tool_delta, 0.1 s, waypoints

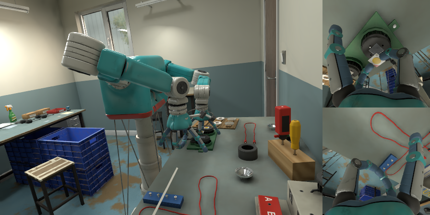R 33 302 646, -2 100 -1, -53 -1 -85, 0, tips 0 -6 111, 86 0 116, 0 5 110, -86 0 116. L 158 380 968, -8 99 11, -35 7 -94, 23, tips 0 18 111, 87 0 115, 0 -18 112, -86 0 116. Base. Camera 453, -3 23 97, 99 13 0

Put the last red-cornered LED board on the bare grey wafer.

R500500501500501500501t500502500i500500500m500498499r501500500 L506505517500500500485t500497499i500500500m500504498r500500500 B500500500
